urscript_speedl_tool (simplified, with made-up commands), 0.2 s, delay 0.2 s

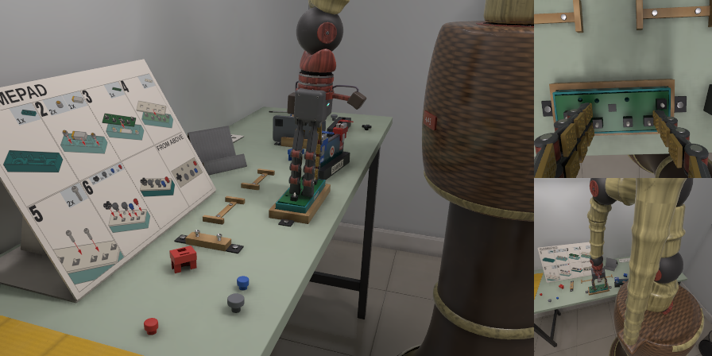R 81 334 890, -4 100 0, 34 2 94, 75. Base. Camera 382, 0 35 94, 100 0 0

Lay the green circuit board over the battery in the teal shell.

speedl(in_tool([0.001, 0.000, 0.006, -0.01, -0.04, 0.00]), a=5)
rq_move(121)
set_base([0.000, 0.000, 0.00])
